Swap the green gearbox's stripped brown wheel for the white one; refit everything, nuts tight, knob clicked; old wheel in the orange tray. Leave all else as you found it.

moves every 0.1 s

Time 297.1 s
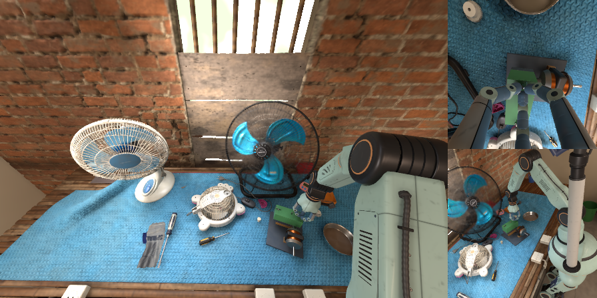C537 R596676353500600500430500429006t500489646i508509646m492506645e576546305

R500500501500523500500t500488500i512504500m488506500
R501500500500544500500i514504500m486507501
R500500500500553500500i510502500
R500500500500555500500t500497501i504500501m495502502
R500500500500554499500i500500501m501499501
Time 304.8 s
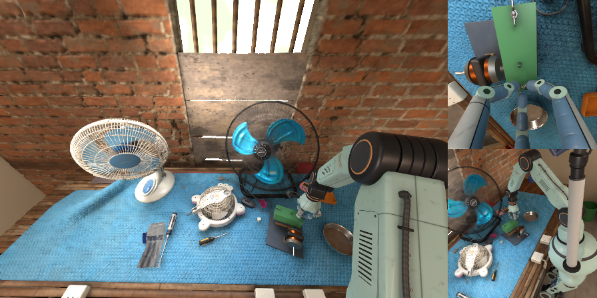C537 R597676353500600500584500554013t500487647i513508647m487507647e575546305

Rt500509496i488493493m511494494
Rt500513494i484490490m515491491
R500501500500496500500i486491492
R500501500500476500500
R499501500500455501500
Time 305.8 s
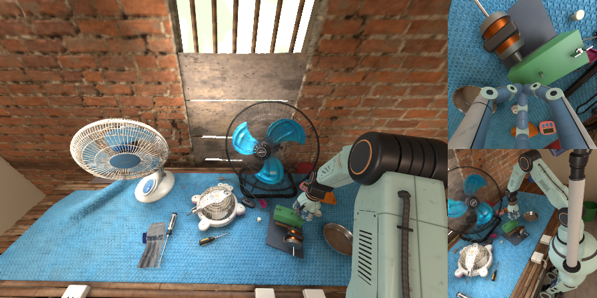C537 R596676354500600500484500599000t500492645i505505644m494504643e575546305

R499501499500443500500
R500501499500443500500
R500501499500444500500
R500501499500444500500
R500501500500444500500
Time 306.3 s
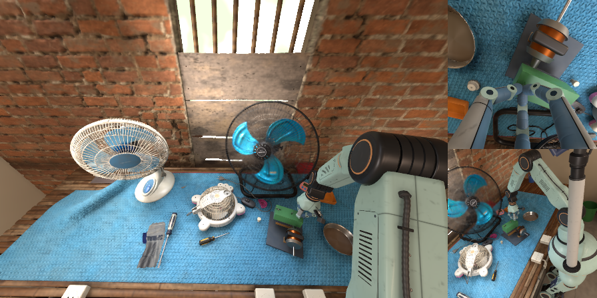C537 R596676353500600500406500534000t500492645i505505643m494504643e575545305

R500501500500443500500
R500501500500444500500
R500501500500443500500
R500501500500448500500
R500501500500468500500
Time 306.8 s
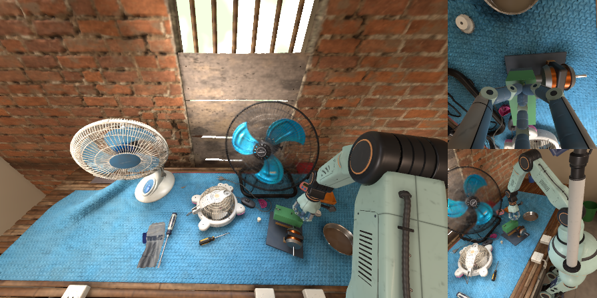C537 R596676353500600500418500443000t500492645i506505644m494504643e575545305

hold
R500501501500498500500
hold
Rt500507496i492494495m508495495
R500500501t500502499i497498499m503498499
R501500502t500499500i501500500m499500500
Rt500497500i503501500m497501500
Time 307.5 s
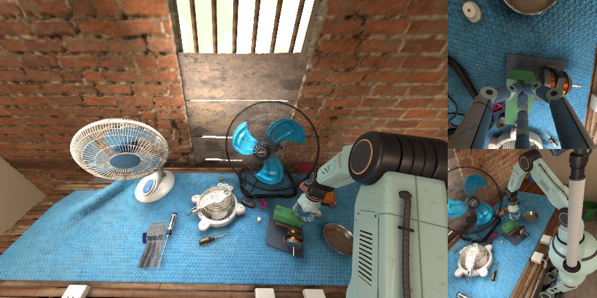C537 R596676353500600500430500428001t500491645i506506644m493505644e575545305

R501501502501503500500t500495500i504502500m496502500
R500501501501523500500t500488501i511504501m489505501
R500500500500544500500i514505502m486507502
R500500500500552500500m485506503
R501500501500553500500t500497501i505502502m488505503
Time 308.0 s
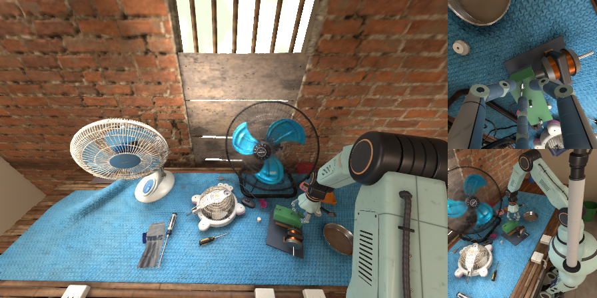C537 R596676353500600500401500485030t500479646i520512646m478512646e575545305

R500500500499554500500i500500501m498500501
R500500500499555500500m503498501
R500500500500555500500m505498500
R500500500500554500500
R500500500500554500500
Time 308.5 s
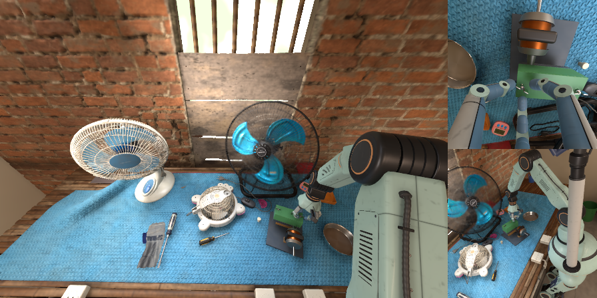C537 R596676353500600500437500577029t500478647i519511647m480512647e575545305

R500500500500553499500
R500500500500555499500
R500500500500555500500
R500500500500555500500
R500500500500555500500
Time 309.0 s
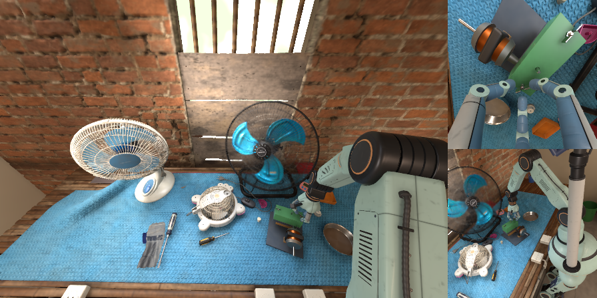C537 R596676353500600500535500594029t500478647i519511647m480512647e575545305

R500500500500555500500
R500500500500550500500
R500500500500532500500
hold
hold
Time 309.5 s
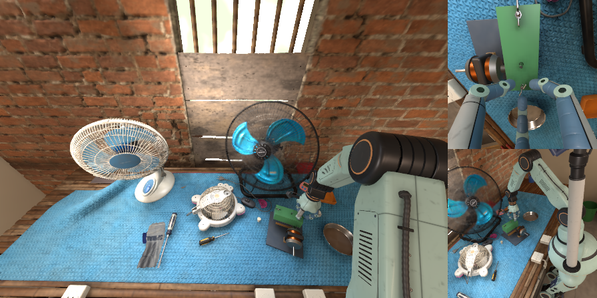C537 R596676353500600500581500558029t500478647i519511647m480512647e575545305

hold
R501500501500496500500t500505500i496498500m505497500
R501500501500492500500
R501501501500494500500t500505500i496497500m505497500
Rt500505500i496497500m505497499
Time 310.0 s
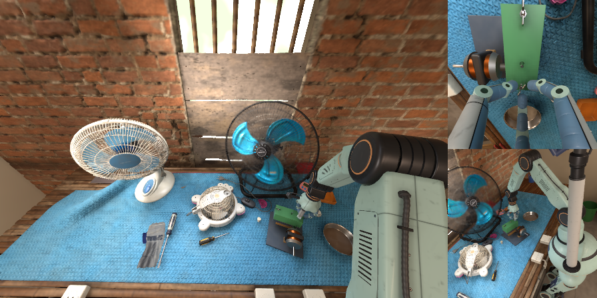C537 R597676354500600500576500564019t500483647i515509647m485509647e576546305

Rt500505500i496497500m505497500
R500500500500496500500t500505500i495498500m505497500
R500500500500476500500t500504500i495498500m504497500
R499500500500454500500t500502499i496498498m503498498
R499500500500445500500t500507497i491494495m508495495
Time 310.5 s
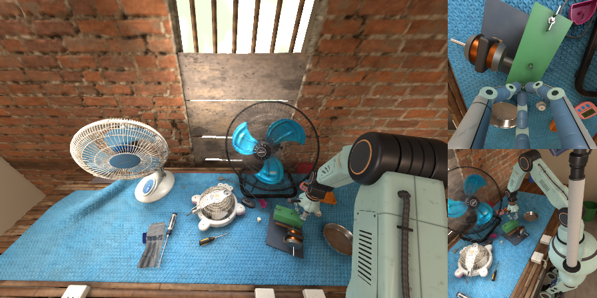C537 R596676354500600500539500592007t500489646i510508647m491505646e575546305

R499500500500442500500t500511495i486490491m514492492
R499500499500443500500t500513494i485489490m514492491
R499500499500442500500
R499500500500443500500
R499500500500446500500t500510495i489492493m511493493
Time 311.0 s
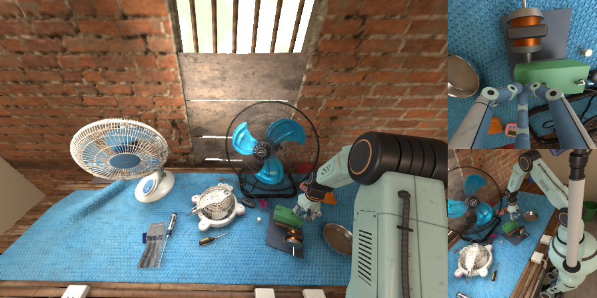C537 R596676354500600500437500578000t500492646i506505645m494504644e575546305

R499498500500467500500t500509495i490492493
R500497500i490492494m510494494
Rt500507496i493494495m507495496
Rt500505497i495495497m505496497
R500500500i496496497m505497497
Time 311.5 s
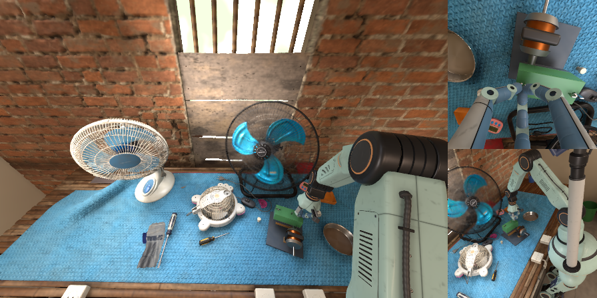C537 R596676354500600500423500564000t500491646i506505645m494503645e575545305

hold
R500499500
R500494500i495495496
R501489500500498500500t500506497i494495496m506496497
R507487498500491500500t500507497
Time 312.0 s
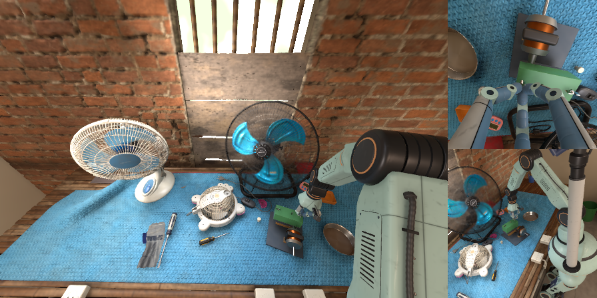C537 R596672353500600501421500562000t500491646i506505645m494504645e575543304

R515490497499482500500m506496496
R524497497499471500500
R530506497500463501500
R530509500500461501500t500507496i493495496
R529510506500460500500t500508496i493494495m507495496
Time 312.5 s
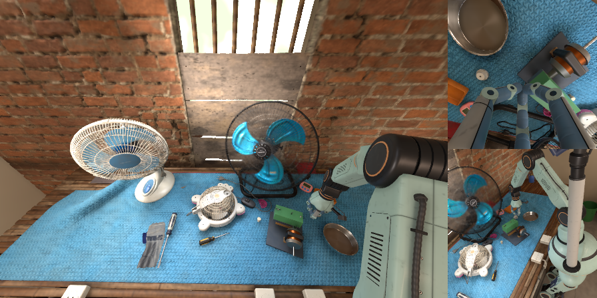C537 R610673353499600500400499505000t500491646i506505645m494504645e581546303

R526512514500459499500i492494495
R524517519500461499500
R519529518501467500500
R513541514501475500500
R508547509501485500500t500507496i493495496
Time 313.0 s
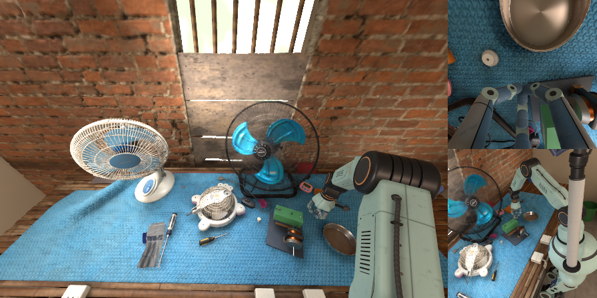C537 R620686361499600499414499449000t500491646i506505645m494504645e590562310

R503546504501493499500
R501541501
R499532500i494495496m506496497
R499521500m506495496
R499513499t500506497i495495497m505496497
